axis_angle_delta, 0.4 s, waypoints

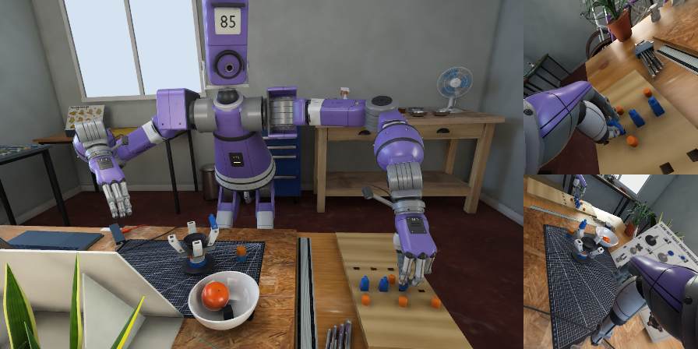R 416 -258 171, 0 -1 -100, 70 71 -1, 96, tips 15 -12 123, 21 106 124, 4 106 125, -13 107 122. L 541 466 58, 0 0 -100, -100 -2 0, 9, tips 15 -34 124, 25 -57 126, 6 -58 125, -10 -40 60. Base. Camera 1081 223 479, -94 -11 -32, -11 99 -4

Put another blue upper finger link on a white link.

right position: 0.0 0.0 0.0; thumb: 0.0 0.0 0.0; index: 0.0 0.0 0.0; middle: 0.0 0.0 0.0; ring: 0.0 0.0 0.0
left position: -0.6 -3.6 5.3; rotation: 0.04 -0.06 1.00 1.6; gripper: 0.0; thumb: 0.1 -1.1 -0.3; index: -0.3 0.8 -0.2; middle: 0.0 0.4 -0.2; ring: 0.0 -0.2 -0.4
base: 0.0 0.0 0.0
